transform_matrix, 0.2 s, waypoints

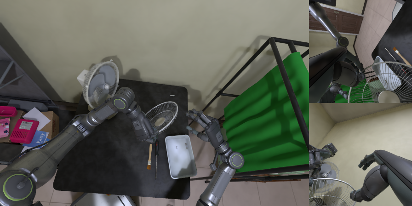R 718 115 399, -11 90 -42, 10 43 90, 80, tips 18 7 148, 28 104 149, 7 105 150, -12 48 79, -26 47 71. L 571 192 321, 59 -34 -73, 57 82 8, 0, tips 19 -51 146, 26 -69 148, 6 -64 148, -12 -51 66, -26 -50 60. Camera 347 78 1097, 38 27 -88, 75 -65 12
right matrix: -0.989 0.101 -0.112 0.718 -0.059 0.426 0.903 0.115 0.138 0.899 -0.415 0.399; gripper: 0.080; thumb: 0.018 0.007 0.148; index: 0.028 0.104 0.149; middle: 0.007 0.105 0.150; ring: -0.012 0.048 0.079; little: -0.026 0.047 0.071
left matrix: -0.569 0.569 0.594 0.571 0.462 0.818 -0.342 0.192 -0.681 0.079 -0.728 0.321; gripper: 0.000; thumb: 0.019 -0.051 0.146; index: 0.026 -0.069 0.148; middle: 0.006 -0.064 0.148; ring: -0.012 -0.051 0.066; little: -0.026 -0.050 0.060

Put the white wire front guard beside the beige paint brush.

right matrix: -0.990 0.010 -0.143 0.696 -0.135 0.277 0.951 0.101 0.050 0.961 -0.273 0.364; index: 0.028 0.105 0.149; little: -0.025 0.047 0.071
left matrix: -0.567 0.570 0.595 0.570 0.459 0.818 -0.346 0.191 -0.684 0.077 -0.725 0.323; thumb: 0.015 -0.084 0.128; index: 0.025 -0.052 0.141; middle: 0.005 -0.046 0.137; ring: -0.012 -0.052 0.066
